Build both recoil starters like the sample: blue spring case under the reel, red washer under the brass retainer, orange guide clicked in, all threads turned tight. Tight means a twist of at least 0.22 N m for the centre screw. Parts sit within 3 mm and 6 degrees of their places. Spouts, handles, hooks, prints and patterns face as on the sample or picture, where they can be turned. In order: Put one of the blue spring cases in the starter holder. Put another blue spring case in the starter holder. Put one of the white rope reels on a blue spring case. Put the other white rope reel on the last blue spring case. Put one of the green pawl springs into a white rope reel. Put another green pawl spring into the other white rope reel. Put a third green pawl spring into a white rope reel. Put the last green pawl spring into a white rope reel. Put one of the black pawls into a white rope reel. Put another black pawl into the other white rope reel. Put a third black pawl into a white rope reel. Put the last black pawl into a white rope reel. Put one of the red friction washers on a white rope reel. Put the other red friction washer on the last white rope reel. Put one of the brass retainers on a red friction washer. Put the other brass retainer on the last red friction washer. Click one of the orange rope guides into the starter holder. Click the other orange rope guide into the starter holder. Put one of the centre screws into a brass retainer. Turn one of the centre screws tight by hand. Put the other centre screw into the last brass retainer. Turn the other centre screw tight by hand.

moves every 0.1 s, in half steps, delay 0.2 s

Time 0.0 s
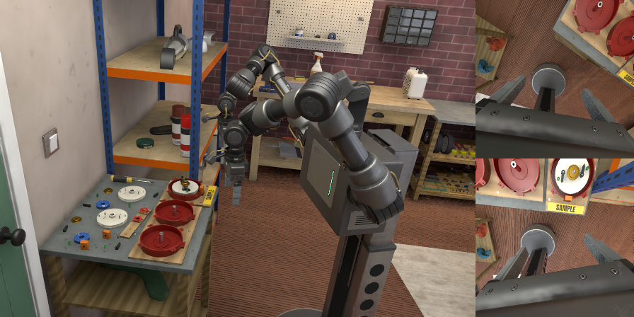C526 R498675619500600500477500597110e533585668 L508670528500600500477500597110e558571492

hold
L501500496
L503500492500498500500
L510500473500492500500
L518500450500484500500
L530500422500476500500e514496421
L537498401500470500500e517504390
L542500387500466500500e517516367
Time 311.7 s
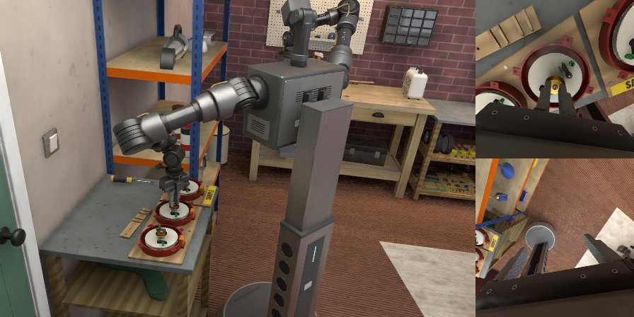C526 R570627735500600500577500564110e630538726 L452721586500600500569500572016e426626536

hold
hold
L500500500500500500492
hold
hold
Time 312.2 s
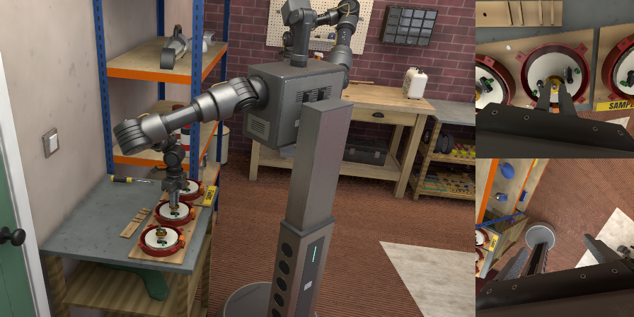C526 R570627735500600500577500564110e630538726 L452721586500600500544500590016e426627536

hold
L500500500500516500500
L500500500500542500497
L500500500500572500500
L500500500500598500500
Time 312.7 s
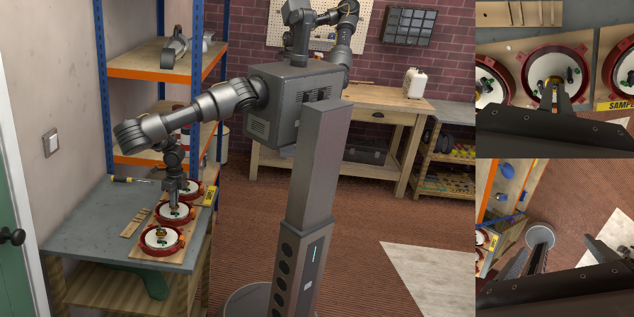C526 R570627735500600500577500564110e630538726 L452721586500600500546500589010e426627536

L500500500500614500500
L500500500500622500500
L500500500500624500500e497494503
L500500500500624500500
L500500500500622500500
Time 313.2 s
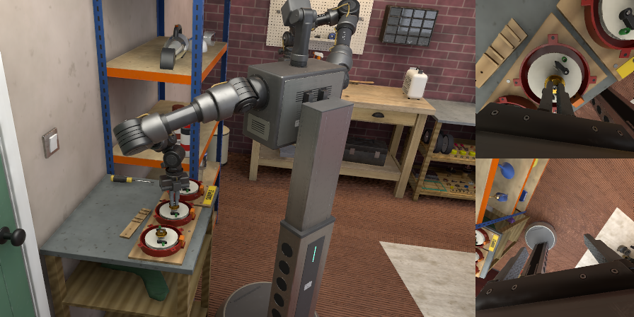C526 R570627735500600500577500564110e630538726 L452721586500600500595500530009e426627535

L500500500500622500500
L500500500500624500500
L499500499500624500500
L499500499500624500500
L499500499499624501500
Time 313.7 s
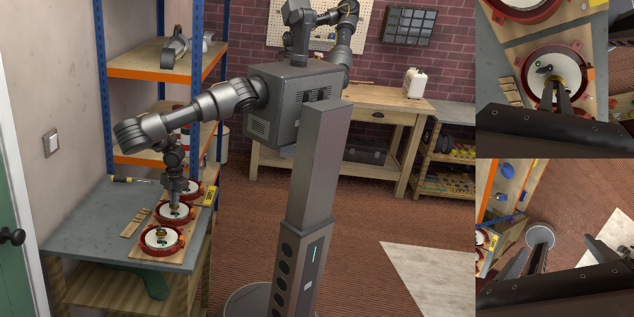C526 R570627735500600500577500564110e630538726 L452721586500600500576500435009e426626536

L500500500499624501500
L501500501500624500500e497498506
L500500500500624500500
L500500500500624500500
L500502500500624500504
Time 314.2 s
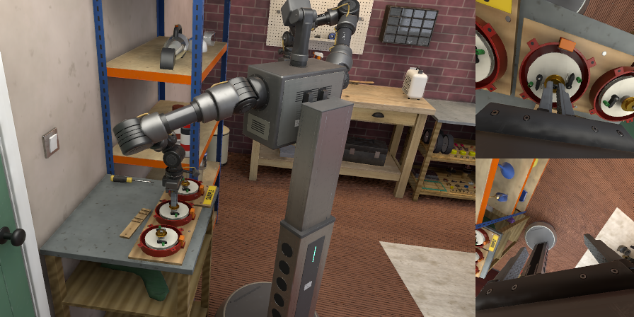C526 R570627735500600500577500564110e630538726 L452721586500600499485500401010e426626536

L501502499500624500500
L501502499500624500500
L501502499499624499500
L500502500499624499500
L500502500500624500500e497496503
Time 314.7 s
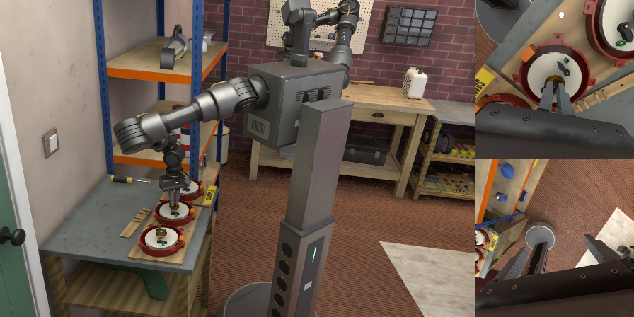C526 R570627735500600500577500564110e630538726 L452721586499600500408499460010e426626536

L500502500500624500500
L499502499500624500500
L499502499500624500500
L497502497500624500500
L499502499500614500500
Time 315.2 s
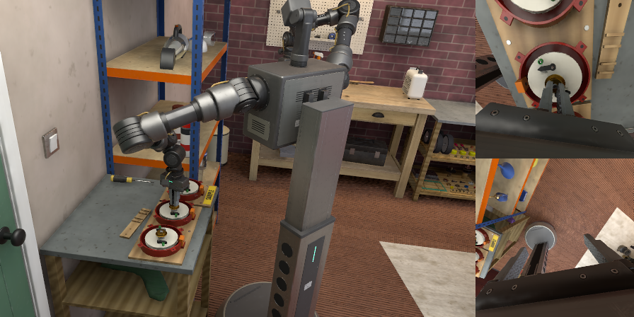C526 R570627735500600500577500564110e630538726 L452721586500600500417500556010e426626537

L499502499500596500500
L500502500500568500500
L500502500500536500500
hold
L500502500500502500500
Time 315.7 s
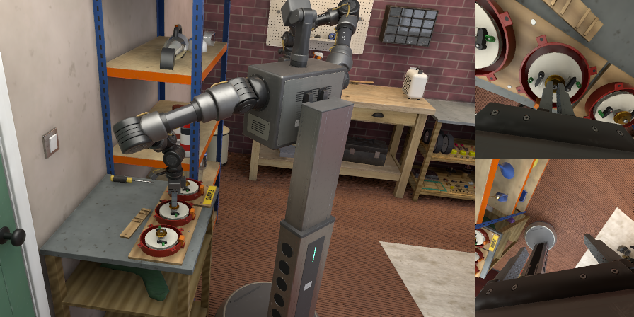C526 R570627735500600500577500564110e630538726 L452721586500600500488500599009e426626536

hold
L500502500500500500510
hold
hold
hold
L500498500
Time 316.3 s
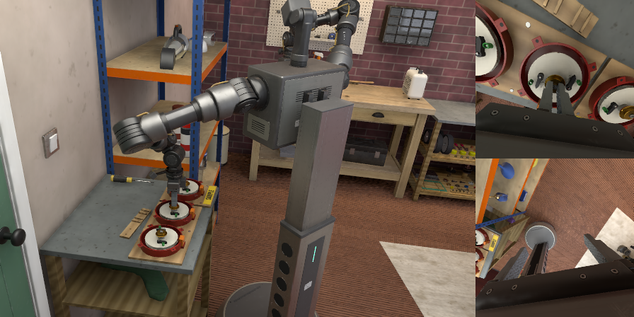C526 R570627735500600500577500564110e630538726 L452721586500600500493500600016e426626536

L500492500
L499484501500498500500
L492476509500490503500
L482472516500480503525
L469478528501462504500
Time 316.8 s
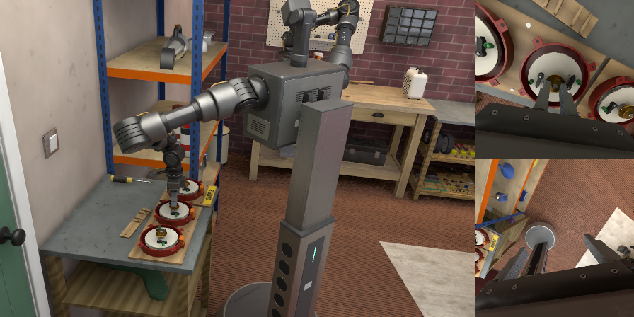C526 R570627735500600500577500564110e630538726 L452720586500600500493500600019e426625536

L456490538503448506500
L444498551506432508500
L435500557507424510500e487504538
L432498560510420510500
L431498561510420510500
